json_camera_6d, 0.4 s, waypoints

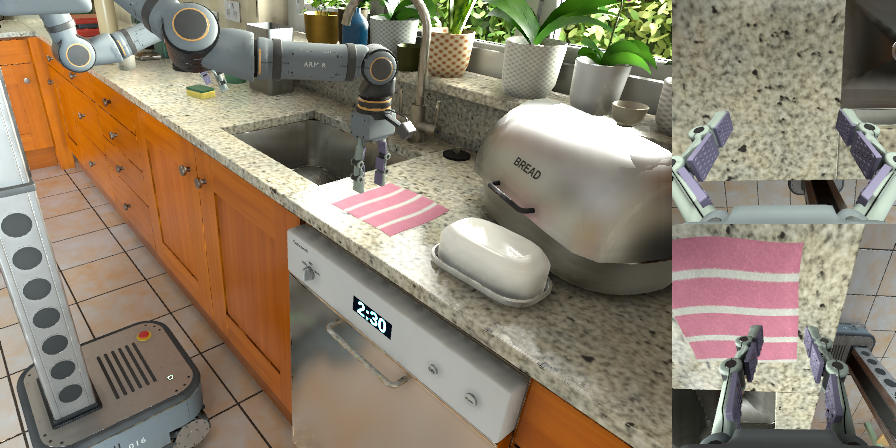R 69 -90 1016, -2 88 48, -77 29 -56, 46. L -381 -436 1588, 24 73 64, 61 40 -68, 106. Camera 1405, 3 -88 -48
{"right": {"position": [0.069, -0.090, 1.016], "rotation": [0.633, 0.386, -0.671, -0.774, 0.290, -0.564], "gripper": 0.046}, "left": {"position": [-0.381, -0.436, 1.588], "rotation": [0.751, -0.560, 0.349, 0.613, 0.397, -0.683], "gripper": 0.106}}

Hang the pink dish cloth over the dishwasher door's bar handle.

{"right": {"position": [0.068, -0.090, 1.016], "rotation": [0.633, 0.387, -0.670, -0.773, 0.289, -0.564], "gripper": 0.046}, "left": {"position": [-0.381, -0.437, 1.589], "rotation": [0.751, -0.560, 0.349, 0.613, 0.397, -0.683], "gripper": 0.106}}
